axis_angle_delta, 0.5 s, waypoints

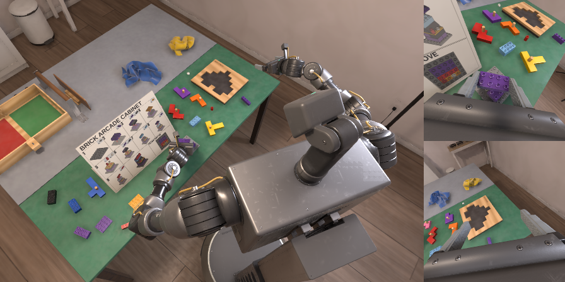R 744 -320 284, 81 12 -57, 14 -99 0, 110. L 569 181 74, 70 -32 -64, -41 -91 1, 62. Base. Camera -110 324 1297, 45 -20 -87, -35 -94 3

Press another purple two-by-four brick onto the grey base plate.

right position: 0.0 0.0 0.0
left position: 1.9 -1.7 -0.2; rotation: 0.00 -0.01 1.00 22.2; gripper: 5.2
base: 0.0 0.0 0.0
